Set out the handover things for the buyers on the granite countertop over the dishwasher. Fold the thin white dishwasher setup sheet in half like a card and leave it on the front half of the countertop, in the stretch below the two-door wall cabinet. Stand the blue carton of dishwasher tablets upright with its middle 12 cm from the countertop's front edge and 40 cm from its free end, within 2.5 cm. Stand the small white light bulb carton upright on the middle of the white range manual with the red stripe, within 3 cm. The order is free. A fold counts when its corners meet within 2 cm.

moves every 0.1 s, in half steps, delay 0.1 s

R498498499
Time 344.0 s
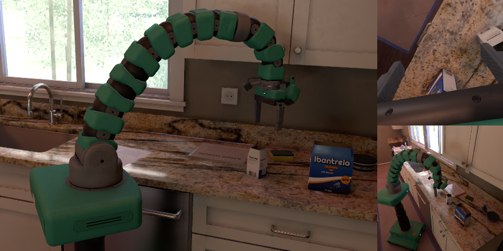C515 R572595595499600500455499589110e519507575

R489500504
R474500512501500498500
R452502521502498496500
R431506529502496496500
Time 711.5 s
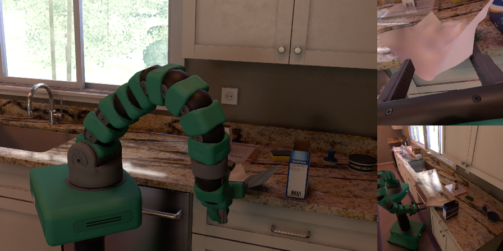C515 R542639574530522593595494470080e515569489

R505490504504510524500
R506488505502510528500
R506488505502510528500
R506488505504512529500
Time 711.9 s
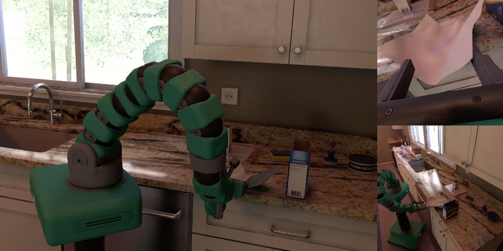C515 R544637575533526591592512463080e514564491

R506488505504512529500
R506486505503512526500
R506488505503512526500
R505488504502510528500
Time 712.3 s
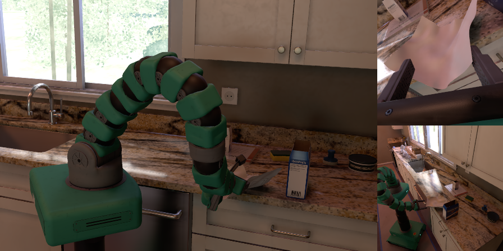C515 R545635576535531588584532456080e513559494

R506488505504510529500
R506488505504512529500
R505488504502512528500
R504488506503510526500
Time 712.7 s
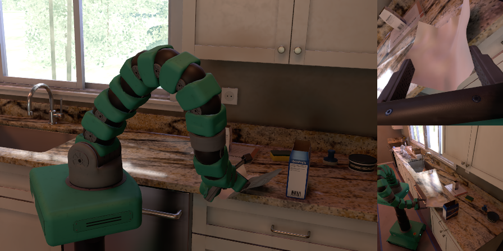C515 R546633577535536586570550450080e513553499

R504488506504510524500e504476529
R503490504504508520500
R501492503502506514500
hold
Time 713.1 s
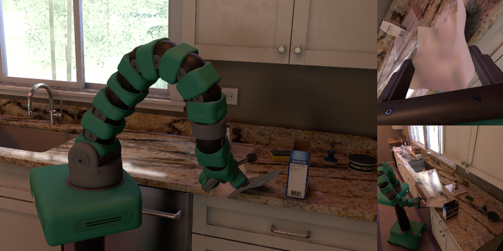C515 R547631578535540585557562447080e513548503

hold
hold
hold
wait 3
R505504494500500500460
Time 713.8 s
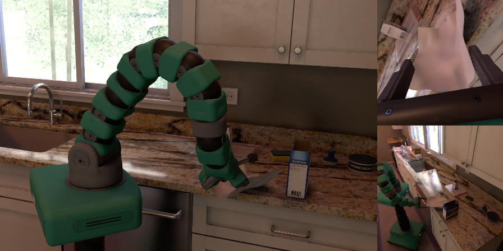C515 R547631578535541584556563446080e513548504

R512512488500500500460
R516516485500500500460
R513514486500500500486
R509506491
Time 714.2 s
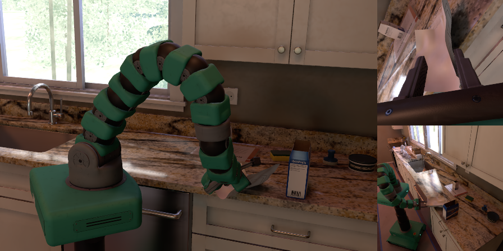C515 R550635575534541585556564447030e517551503

hold
hold
hold
hold
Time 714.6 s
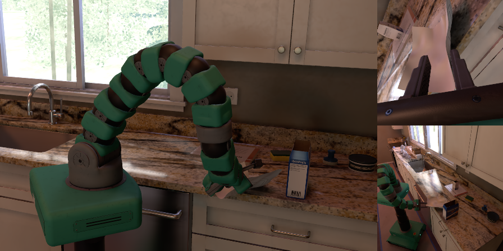C515 R550635575534541585556563447030e517551503

hold
hold
hold
R498498499500500500470
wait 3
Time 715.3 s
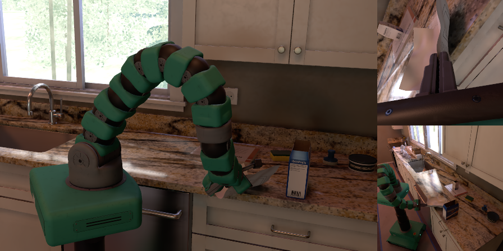C515 R550635575534541585556563447002e517551502

hold
hold
hold
hold
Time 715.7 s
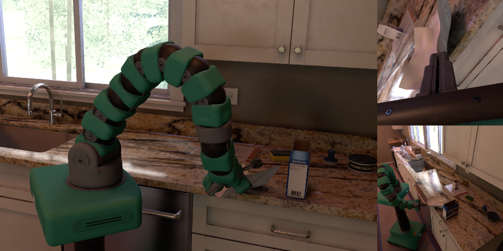C515 R550635575534541585556563447002e517551502

hold
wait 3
R504498506501496503500
R508500515503490504500
R513500524505486504500
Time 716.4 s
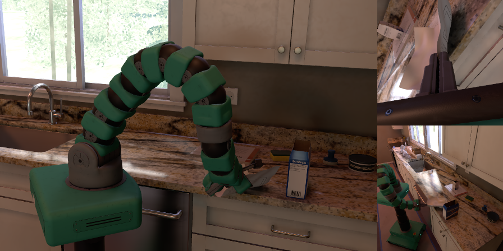C515 R551635576532541585556564448002e520550505

R511500528504484506500
R512500526504484506500
R514502527505484507500
R512502526505484507500
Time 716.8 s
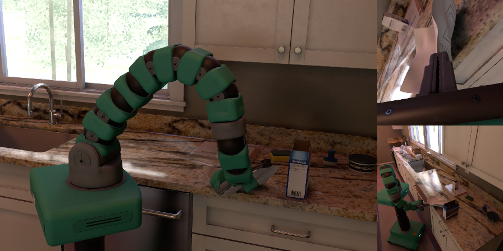C515 R554636581519540590559569457002e529551514

R515502525506486505500
R514500522506486505500
R515502520504486506500
R514504522505486507500
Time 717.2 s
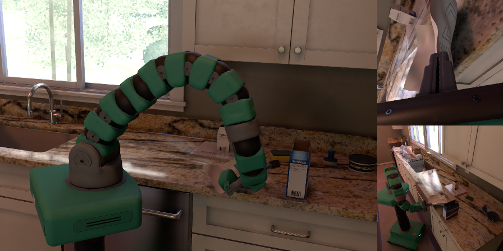C515 R558637586506537593560573467002e536555521

R516504521506486505500
R518504518505486504500
R516504519505488504500
R516504517505488504500
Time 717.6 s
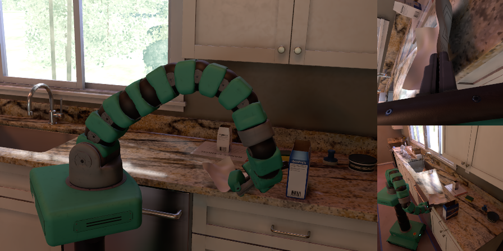C515 R561638591494534594560577476002e543560525

R518506518504488506500
R522504515504488506500
R517506515506488505500
R518508513505490504500
